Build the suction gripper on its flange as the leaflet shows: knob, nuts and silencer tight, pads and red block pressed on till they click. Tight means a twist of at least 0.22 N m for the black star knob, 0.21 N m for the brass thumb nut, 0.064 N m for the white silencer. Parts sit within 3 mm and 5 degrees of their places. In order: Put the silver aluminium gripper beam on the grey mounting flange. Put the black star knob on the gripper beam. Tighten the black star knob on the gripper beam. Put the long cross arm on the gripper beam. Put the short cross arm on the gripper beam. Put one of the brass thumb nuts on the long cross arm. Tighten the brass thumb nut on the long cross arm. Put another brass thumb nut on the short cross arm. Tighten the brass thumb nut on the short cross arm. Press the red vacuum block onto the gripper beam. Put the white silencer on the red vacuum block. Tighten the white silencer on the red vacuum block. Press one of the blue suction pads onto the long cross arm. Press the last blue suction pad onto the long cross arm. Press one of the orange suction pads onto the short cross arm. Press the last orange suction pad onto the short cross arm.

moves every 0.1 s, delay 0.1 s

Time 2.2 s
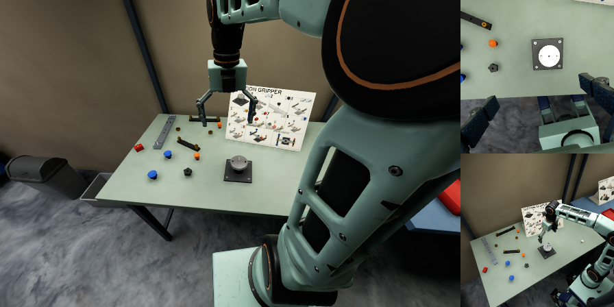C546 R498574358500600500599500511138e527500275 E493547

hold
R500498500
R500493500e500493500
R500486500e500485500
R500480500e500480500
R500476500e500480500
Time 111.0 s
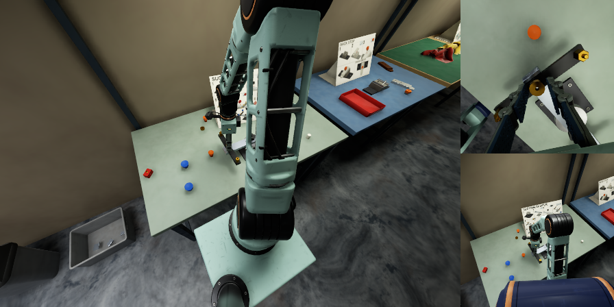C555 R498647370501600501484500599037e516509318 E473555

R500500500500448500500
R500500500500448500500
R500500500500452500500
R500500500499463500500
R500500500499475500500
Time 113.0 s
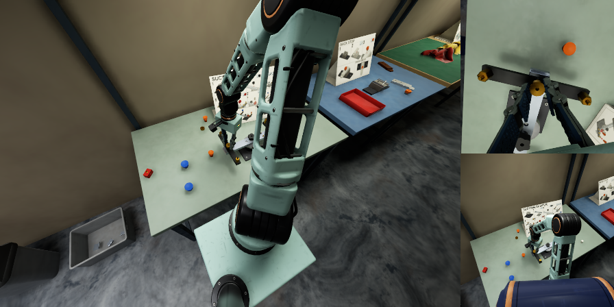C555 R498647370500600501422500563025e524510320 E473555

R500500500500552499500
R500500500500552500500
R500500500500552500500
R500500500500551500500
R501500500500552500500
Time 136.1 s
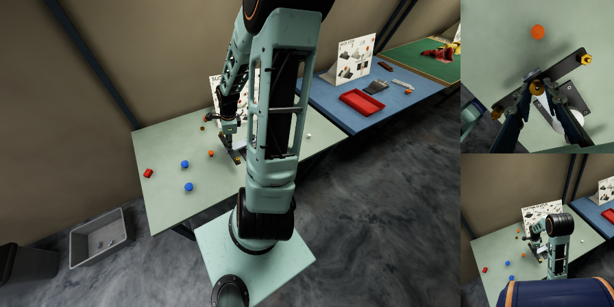C555 R498648370501600500496500600025e516509319 E473555

R500500501501550500500
R500500501501549500500
R500500501501551500500
R500500501501550500500
R500500501500550500500
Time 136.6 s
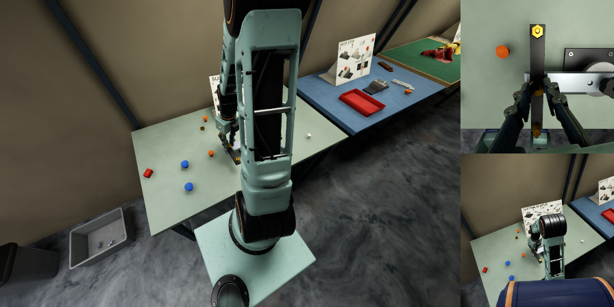C555 R498648370500600500580500559025e509509318 E473555

R500500501500550500500
R500500501500550500500
R500500501500550500500
R500500501500550499500
R500500501500551499500
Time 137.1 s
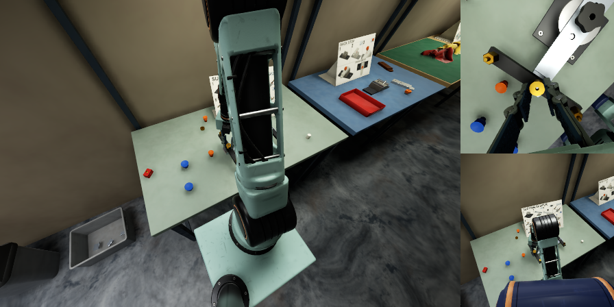C555 R498648370500600500595500469025e502509316 E473555

R500500501500550500500
R500500501500550500500
R500500501500550499500
R500500501500547499500
R500500501500536499500
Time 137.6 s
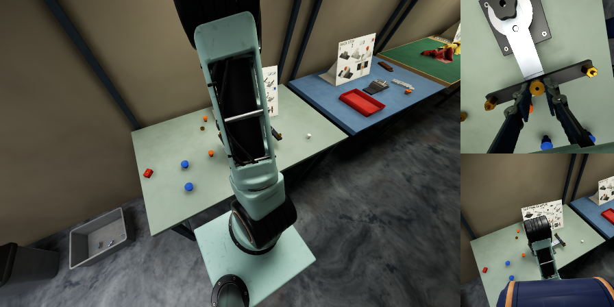C555 R498648370499600500528500404025e494510315 E473555

R500500501500525500500
R500500501500514500500
hold
hold
R500500500500501500517
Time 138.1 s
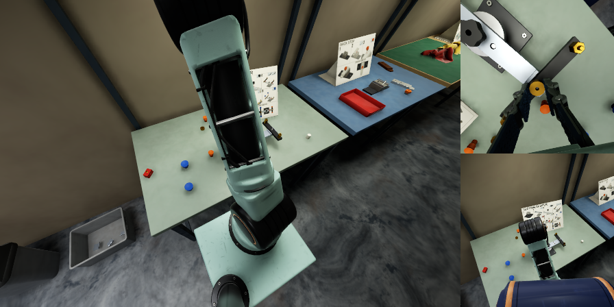C555 R498648370500600500489500401025e491511314 E473555

hold
R500500500
hold
hold
R501496500
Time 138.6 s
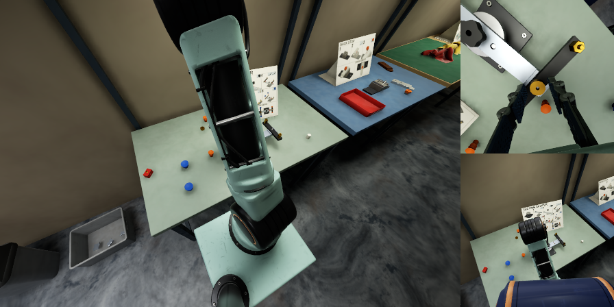C555 R497648371500600500488500401042e491511314 E473555

R500490501500498500500
R496482505500493500500
R491476510500487500500
R485477518500476500500
R479483526500467500506
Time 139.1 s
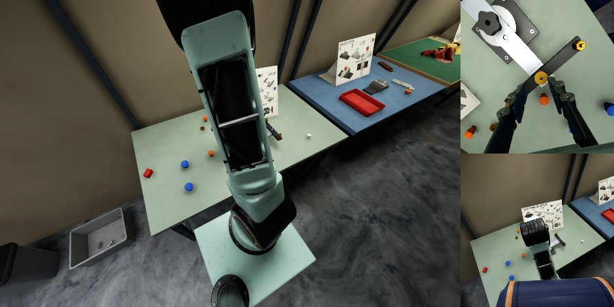C555 R495639374499600500504500400042e492509311 E473555

R474491535500461500500
R469497540500457500500
R467501542500456500500
R466505543500455500500
R467513543500456500500
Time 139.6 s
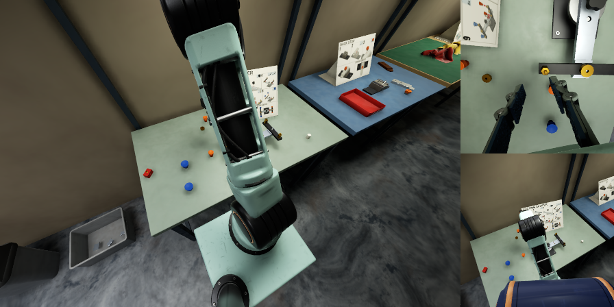C555 R479635394501600500574499433048e490515321 E473555

R467521543501456501500
R467530543501456501500
R468537541501456501500
R473537534501461501500
R479532527501467501500
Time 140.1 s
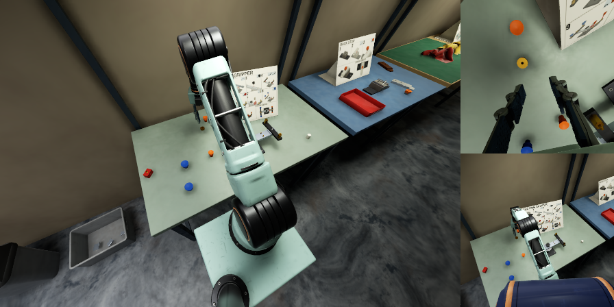C555 R461650417501600499599499510048e485538341 E473555

R486522518501477501500
R492513511501486501500
R496506505502493501500
hold
hold
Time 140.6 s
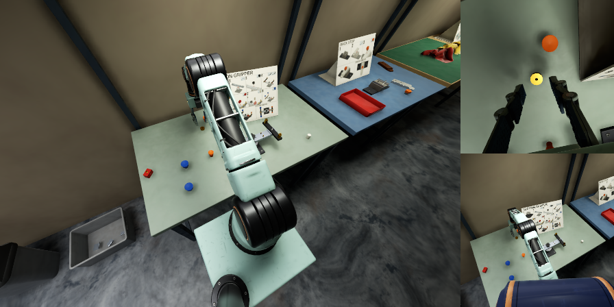C555 R456659424501600500591499541048e484553350 E473555

hold
R500503500
R500507500
R500513500
R500517500
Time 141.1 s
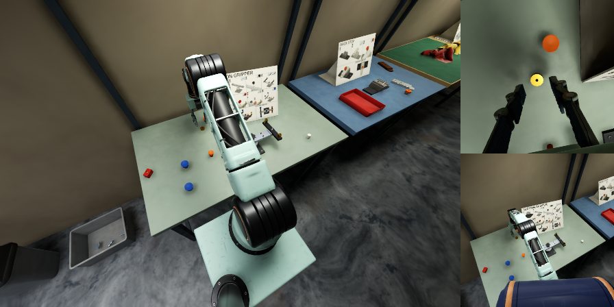C555 R456661424501600501591499541048e484553350 E473555

R500519500
R500519500
R500516500
R500511501
R500507500
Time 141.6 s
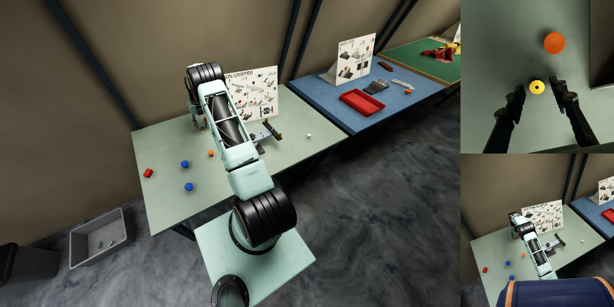C555 R456670424501600501591499541048e483558352 E473555

hold
R500501500
R500500500500500500460
R500500500500500500460
R500500500500500500460
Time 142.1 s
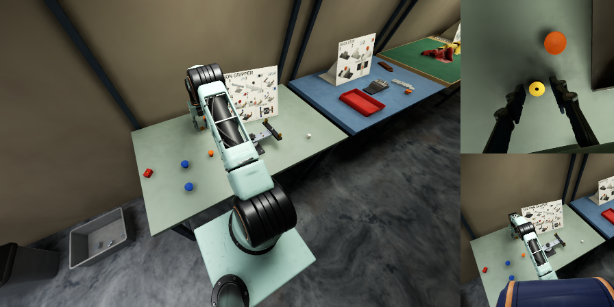C555 R456672424501600501591499541046e483560352 E473555

R500500500500500500460
R500500500500500500469
hold
hold
hold
R504495499
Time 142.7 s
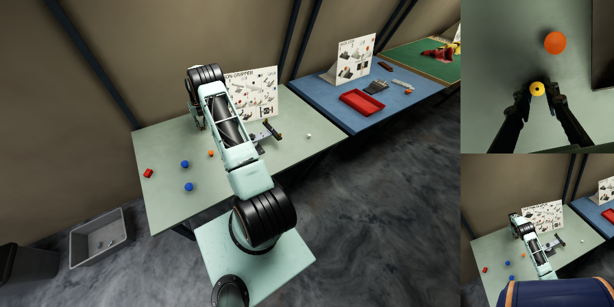C555 R456672424501600501591499541025e483560352 E473555

R510489496500499500500
R520480493500498500500
R529471489499498500500
R540463487499497500500
R548459484499496500500
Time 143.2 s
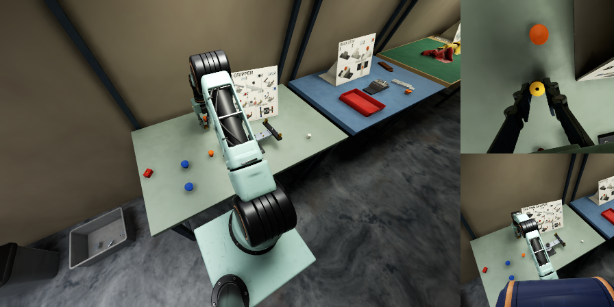C555 R464664421501600501590499543025e488548349 E473555

R552460483499496500500
R553463483499497499500
R554471485499496499500
R555479486499496499500
R555489487499496500500
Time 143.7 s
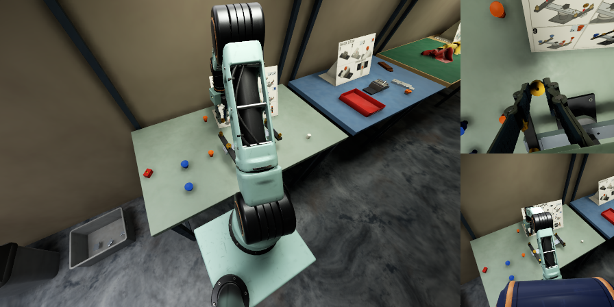C555 R492644413500600501587499549025e504526339 E473555

R554496487499496500500
R554500488499497499500
R554500490499497499500
R555499491500496500500
R555500491500496500500
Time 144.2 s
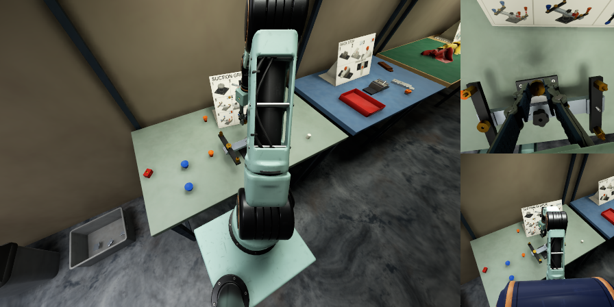C555 R523641406501600500583499555025e519520334 E473555

R555500492500496499500
R552500493500497499500
R543500495500497500500
R534501497500497500500
R523503498500498499500
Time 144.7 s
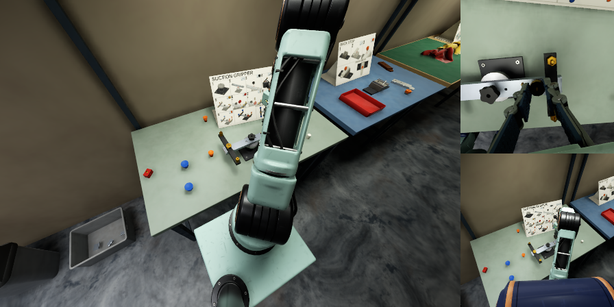C555 R551641402500600500579500561025e532520332 E473555

R514505498
R506503500
R502501500
hold
hold
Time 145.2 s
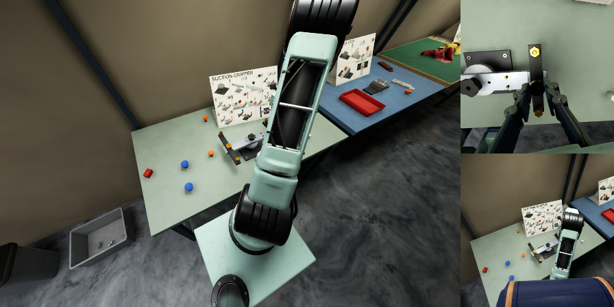C555 R558642401501600500578499563025e536522333 E473555

R500500500
R500501500
R500503500
R500504499
R500505499
R500505500
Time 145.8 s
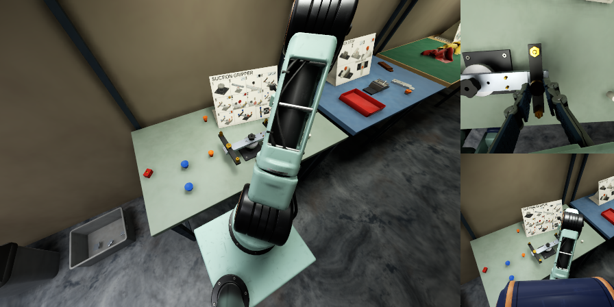C555 R558644401501600500578499562025e536522333 E473555

R500506500
R500507500
R500506500
R500503500
hold
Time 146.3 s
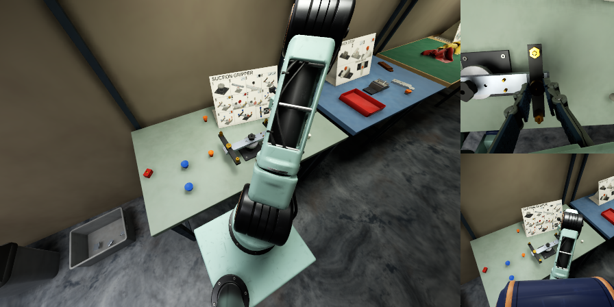C555 R558647401501600500578499562025e536524334 E473555

hold
R500501500500508500500
R500501500500519500500
R500501500500532500500
R500501500500543500500
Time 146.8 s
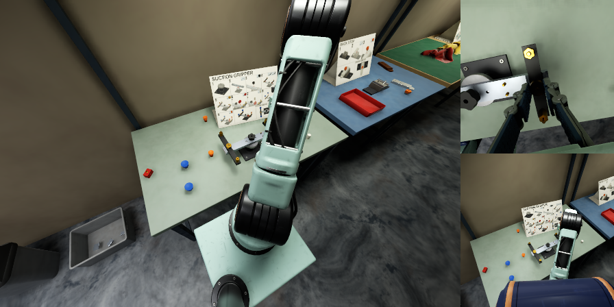C555 R558647401501600500586499551025e535524335 E473555

R500501500500549500500
R500501500500550500500
R500501500500550500500
R500501500500551500500
R500501500500550500500
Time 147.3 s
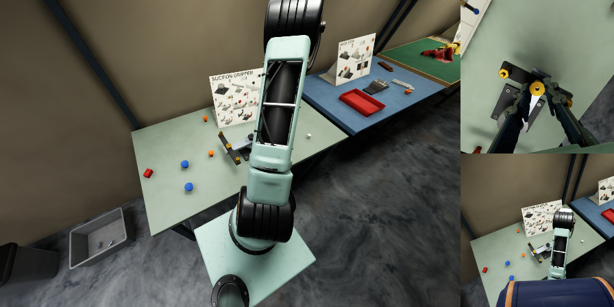C555 R558647401501600500594500465025e528525338 E473555

R500501500500550500500
R500501500500550500500
R500501500500550499500
R500501500500550499500
R500501501500551500500
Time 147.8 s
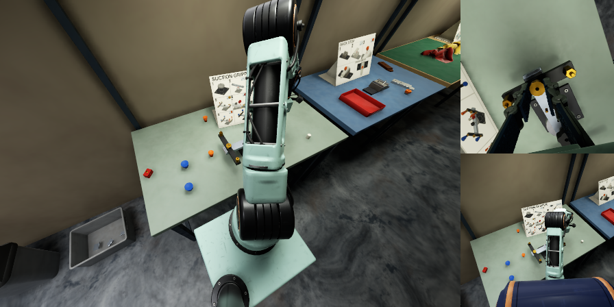C555 R558647401500600500516500401025e519527340 E473555

R500501501500550500500
R500501501500550499500
R500501501500551499500
R500501501500550500500
R500501501500549500500
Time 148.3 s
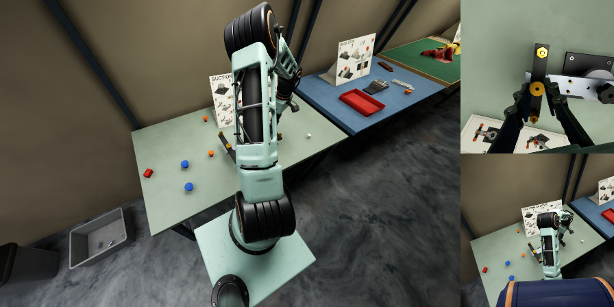C555 R558647401500600500428500431025e511531343 E473555

R500501501500550499500
R500501501500550499500
R501501501500550500500e483513506
R501501501500549499500
R501501501500546499500
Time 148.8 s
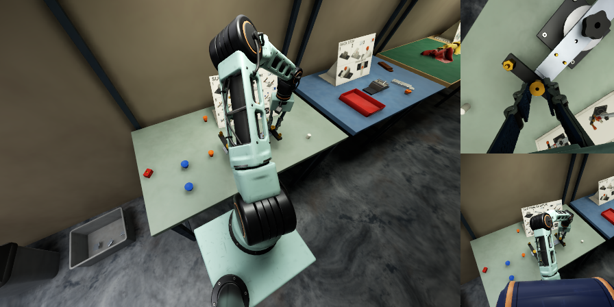C555 R558647401499600501402499519025e503536346 E473555

R501501501500537500500
R501501500500525499500
R501501500500512499500
hold
hold
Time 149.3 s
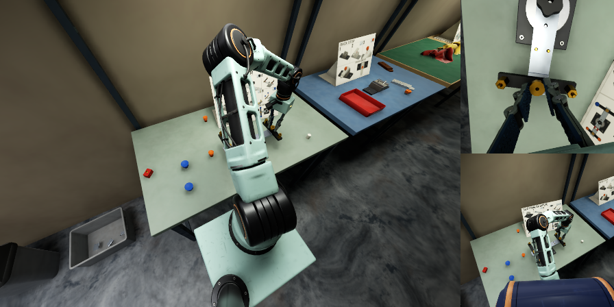C555 R558647401500600501423499564025e499540348 E473555

R501501501500500500513
hold
hold
R499500500
R499500500500498500500
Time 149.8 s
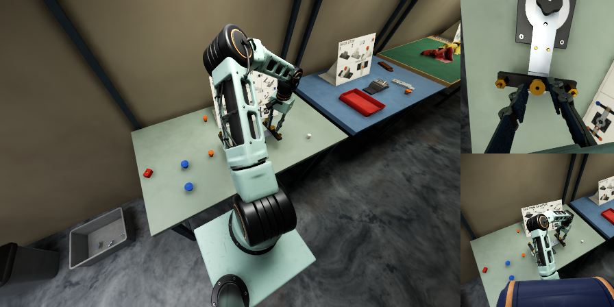C555 R558647402500600501423499564038e499540348 E473555

R500500500500491500500
R500500500500481500500
R500499499500467500500
R500500499500455500500
R500500500500450500500
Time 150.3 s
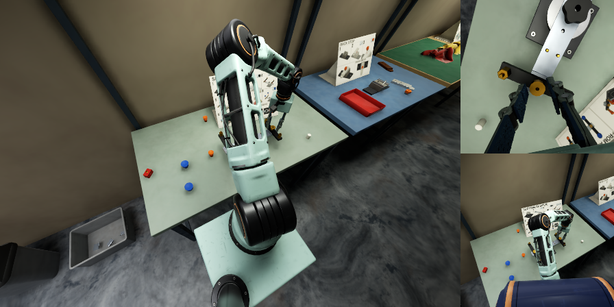C555 R558647401500600501405500530038e501538347 E473555

R500500500500448500500
R500499500500448500500
R500500500500448500500
R500500500500448500500
R500500501500448500500
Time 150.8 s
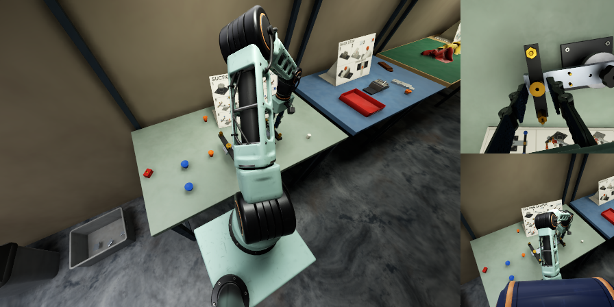C555 R558647401500600500423500437038e509532344 E473555

R500500500500448500500
R500499500500448500500
R500499499500448501500
R500500500500448501500e514495496
R500500500500448500500
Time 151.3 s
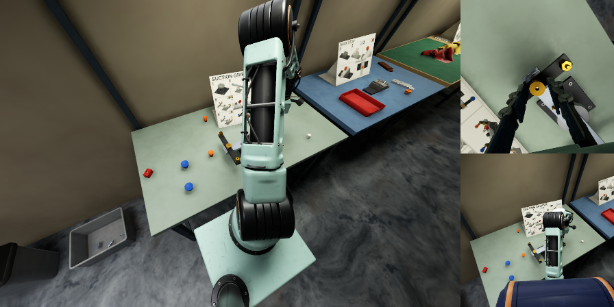C555 R558647401500600500511500401038e517528341 E473555

R500500500500448500500
R500500500500448500500
R500500500500448500500
R500500500500448500500
R500500500500449501500
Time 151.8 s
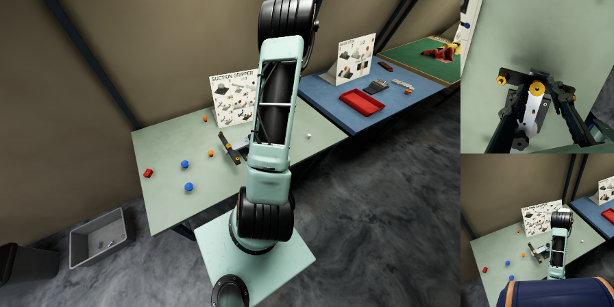C555 R558647401501600500585500448038e525525338 E473555

R500500500499449500500
R500500500500448500500
R499500500500448500500
R500500500500448500500
R500500500500448500500
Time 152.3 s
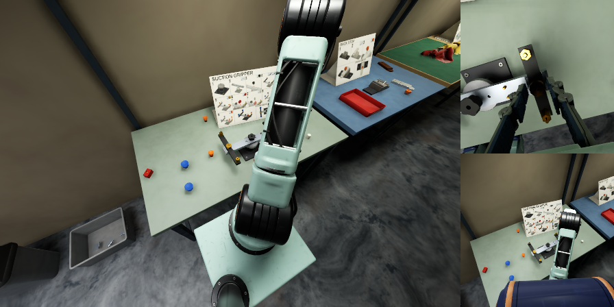C555 R558647401501600500586499551038e534524336 E473555

R500500500500448500500
R500500500499449500500
R500500500499452501500
R500500500500462501500
R500500500500474500462
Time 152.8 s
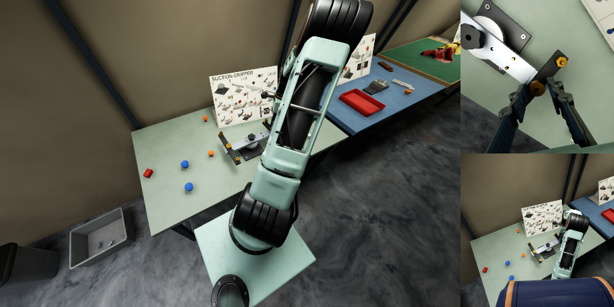C555 R558647401501600499508501600038e542524333 E473555

R500500500500487500500
hold
hold
hold
hold
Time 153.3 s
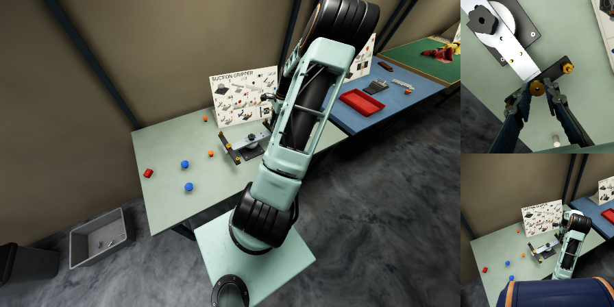C555 R558647401501600499491501600025e545525332 E473555

R500500500501502500500
R500500500500509500500
R500500500500519500500
R500500500501533499500
R500500500500545499500
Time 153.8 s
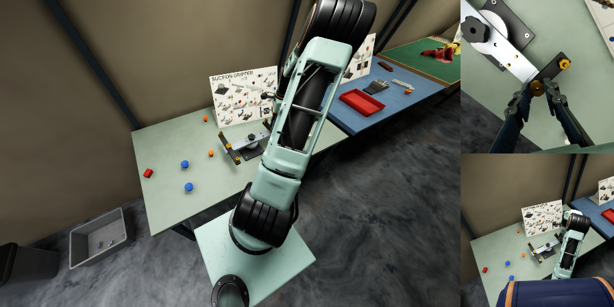C555 R558647401501600500513500599025e543524333 E473555

R500500500500550500500
R500500500500552500500
R500500500500552499500
R500500500500552499500
R500500500500552499500
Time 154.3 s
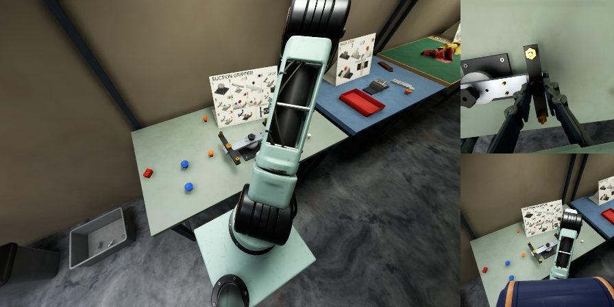C555 R558647401500600500584500555025e535524335 E473555

R500500500500553499500
R500500500500552499500
R500500500500552499500
R500500500500552499500
R500500500500552499500
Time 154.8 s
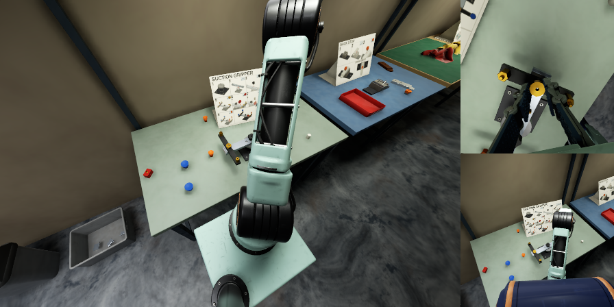C555 R558647401500600500586500450025e527525338 E473555

R500499500500552499500
R499499500500552499500
R499499500499552500500
R499499500500552500500
R499499500500553499500
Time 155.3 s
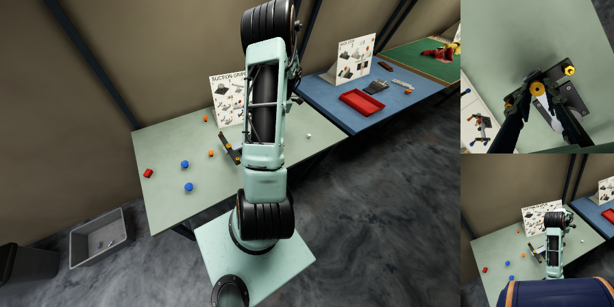C555 R558647401500600500505500400025e518527341 E473555

R499499500499553500500
R499499500500552500500
R499499500500552499500
R499499501500552500500
R500499501500551500500
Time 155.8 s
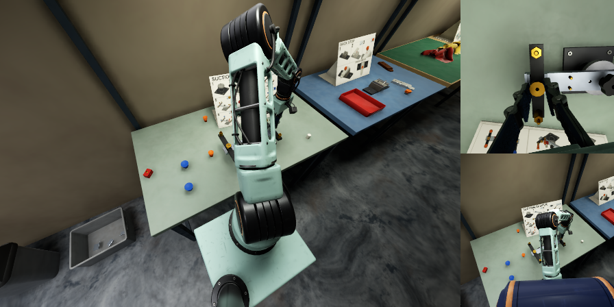C555 R558647401500600501424500435025e509531344 E473555

R500499501500552500500
R500499501500552500500
R500499501500552500500e483514506
R500499501500550500500
R500499501500538500500
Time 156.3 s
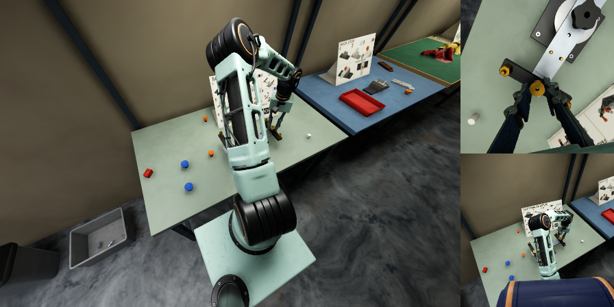C555 R557647401500600501407500537025e501537347 E473555

R500499501500525500500
R500499501500513500500
hold
hold
R500499501500499500513
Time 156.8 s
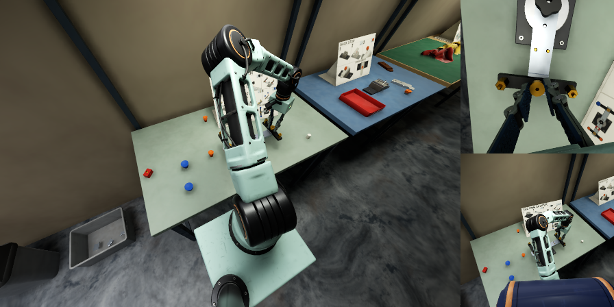C555 R557647401500600500424500565025e498541348 E473555

hold
hold
hold
R501500499500498500500
R501500499500491500500
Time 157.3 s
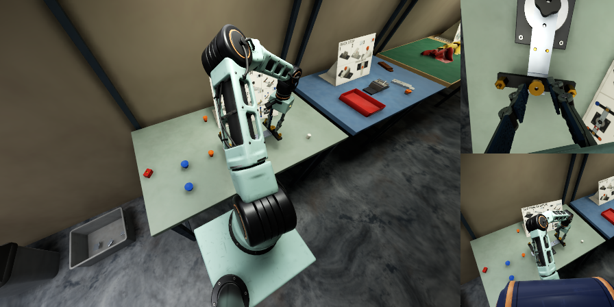C555 R557647402500600501423500564038e498541348 E473555

R500501500500481500500
R500501500500467500500
R500500500500455500500
R500499499500450500500
R500500500500448500500
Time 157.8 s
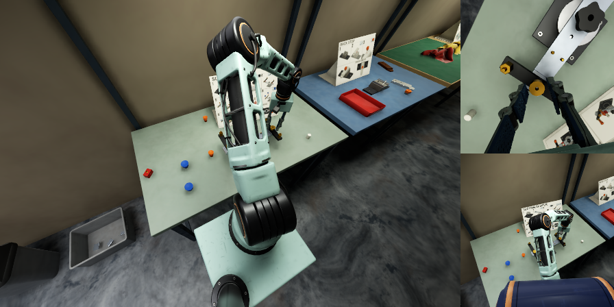C555 R557647401500600501401500512038e502537347 E473555

R500500500500447500500
R501500500500448500500
R500500500500449500500
R500500500500448500500
R500500500499447500500
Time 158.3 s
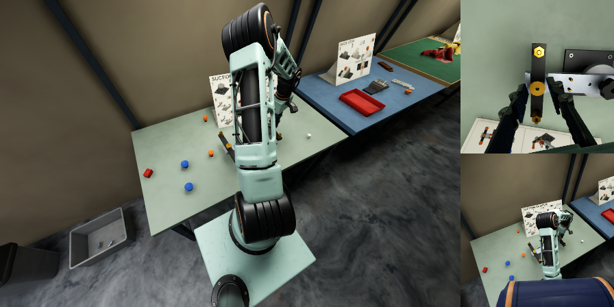C555 R558647401500600501429501430038e510531344 E473555

R500499500499448500500
R500500500500448501500
R500500500500448501500
R500500500500448500500e512495496
R500500500500448500500
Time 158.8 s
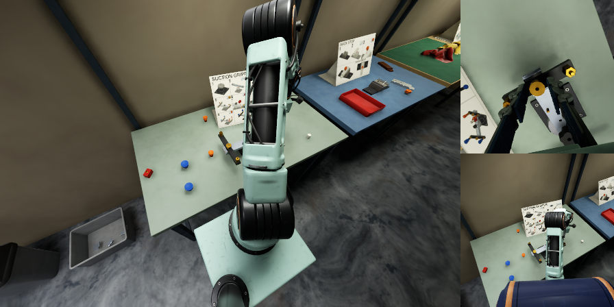C555 R558647401500600500530500405038e519527341 E473555

R500500500500448500500
R500500500500449501500
R500500500500448501500
R500499500500448500500
R500499500500448500500
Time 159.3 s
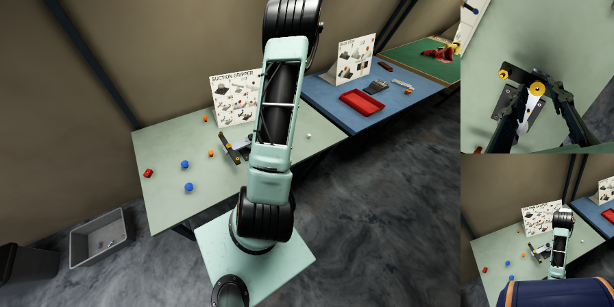C555 R558647401500600500597500474038e527525338 E473555

R500500500500448500500
R500501500500448500500
R500501500499448500500
R500500500499448500500
R500500500500449501500
